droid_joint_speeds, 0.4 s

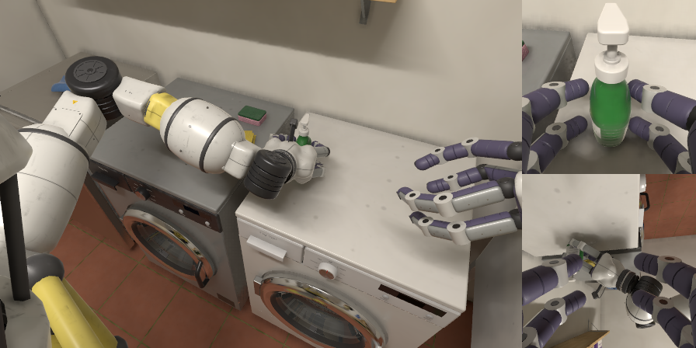R joints 92 39 -61 89 123 -80 -128, 711 -97 249, -6 77 -64, -100 -8 0, 70, tips 29 -48 235, 29 47 235, -29 47 235, -29 -48 235. L joints 107 36 -107 118 -138 91 16, 832 276 44, 80 29 -53, 34 -94 0, 51, tips 29 36 235, 29 -40 235, -29 -45 235, -29 42 235. Torso joints 439. Camera 230 -129 704, 49 48 -73, 67 -74 -4

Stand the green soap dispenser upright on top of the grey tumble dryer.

[0.00, 0.00, 0.00, 0.00, 0.00, 0.00, 0.00, 0.65, 0.000, 0.000, 0.000, 0.000, 0.000, 0.000, 0.000, 0.000, 0.000, 0.000, 0.000, 0.000, 0.00, 0.00, 0.00, 0.00, 0.00, 0.00, 0.00, 0.80, 0.000, 0.000, -0.001, 0.000, 0.015, 0.000, 0.000, 0.015, 0.000, 0.000, -0.016, 0.000, 0.000]
